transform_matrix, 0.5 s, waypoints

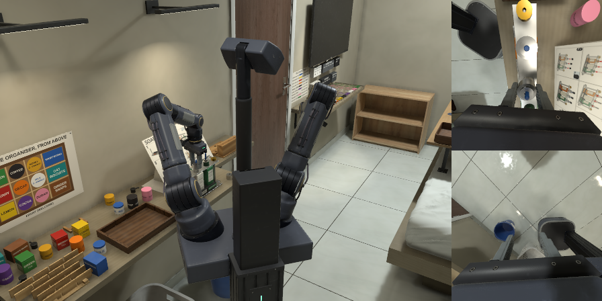R 402 -440 196, 0 0 -100, -100 -4 0, 55. L 485 81 171, 2 1 -100, 85 53 2, 37. Base. Camera -1138 338 982, 88 -22 -41, -25 -97 -2
right matrix: 0.043 -0.999 0.002 0.402 -0.999 -0.043 0.005 -0.440 -0.005 -0.002 -1.000 0.196; gripper: 0.055
left matrix: -0.526 0.850 0.023 0.485 0.851 0.526 0.007 0.081 -0.006 0.024 -1.000 0.171; gripper: 0.037
base: 0.000 0.000 0.000

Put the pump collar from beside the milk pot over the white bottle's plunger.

right matrix: 0.043 -0.999 0.003 0.402 -0.999 -0.043 0.004 -0.441 -0.004 -0.003 -1.000 0.196
left matrix: -0.526 0.851 0.009 0.485 0.851 0.525 0.006 0.084 0.000 0.011 -1.000 0.167; gripper: 0.000
